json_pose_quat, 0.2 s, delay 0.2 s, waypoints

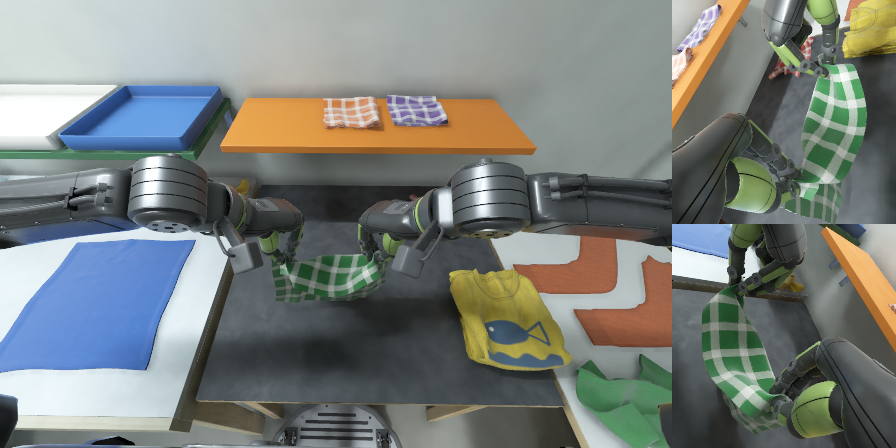R 359 -65 230, 0 0 -100, 71 70 0, 0, tips 16 41 123, 23 54 125, 6 51 124, -10 43 56, -22 42 51. L 358 92 232, 0 1 -100, -71 70 1, 0, tips 15 -35 126, 23 -47 125, 8 -48 126, -10 -42 56, -22 -42 51. Base. Camera 101 2 609, 66 1 -75, 2 -100 0
{"right": {"position": [0.359, -0.065, 0.230], "rotation": [0.000, 0.384, 0.923, 0.001], "gripper": 0.000, "thumb": [0.016, 0.041, 0.123], "index": [0.023, 0.054, 0.125], "middle": [0.006, 0.051, 0.124], "ring": [-0.010, 0.043, 0.056], "little": [-0.022, 0.042, 0.051]}, "left": {"position": [0.358, 0.092, 0.232], "rotation": [0.000, -0.385, 0.923, 0.006], "gripper": 0.000, "thumb": [0.015, -0.035, 0.126], "index": [0.023, -0.047, 0.125], "middle": [0.008, -0.048, 0.126], "ring": [-0.010, -0.042, 0.056], "little": [-0.022, -0.042, 0.051]}, "base": [0.000, 0.000, 0.000]}

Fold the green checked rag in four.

{"right": {"position": [0.368, -0.065, 0.219], "thumb": [0.017, 0.055, 0.118], "index": [0.021, 0.045, 0.122], "middle": [0.005, 0.045, 0.120], "little": [-0.022, 0.042, 0.052]}, "left": {"position": [0.367, 0.093, 0.221], "rotation": [0.002, -0.385, 0.923, 0.000], "gripper": 0.001, "thumb": [0.017, -0.062, 0.116], "index": [0.020, -0.038, 0.120], "middle": [0.004, -0.037, 0.119], "ring": [-0.011, -0.043, 0.056], "little": [-0.021, -0.042, 0.051]}, "base": [-0.001, 0.000, 0.000]}
